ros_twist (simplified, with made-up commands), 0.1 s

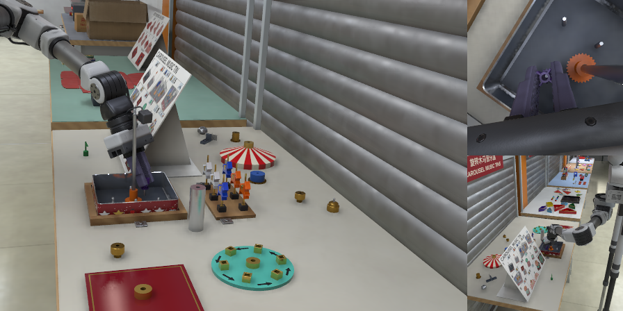R 623 3 45, 34 -31 -89, -68 -73 -1, 15. Base. Camera 443 -1183 509, 29 90 -31, 96 -29 7

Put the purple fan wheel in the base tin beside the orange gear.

twist: {linear: {x: -0.001, y: 0.002, z: -0.046}, angular: {x: 0.00, y: 0.00, z: 0.00}}
gripper: {position: 0.000}
cmd_vel: {linear: {x: 0.000, y: 0.000}, angular: {z: 0.00}}
